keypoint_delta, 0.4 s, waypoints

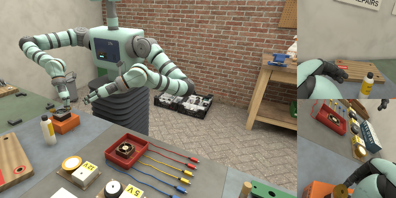R -380 444 754, -1 100 1, 48 2 -88, 9, tips 12 25 104, 13 55 105, 5 38 53. L -214 326 650, -71 58 40, 49 0 87, 73, tips 13 4 105, 18 -82 106, 4 -82 105. Base. Camera 544, 1 45 89, 100 -3 0

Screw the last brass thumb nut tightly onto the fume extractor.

R500500500524500492481500506t504521493i503481493m500500500 L500500500500499501500499501t500500500i500499500m500500500
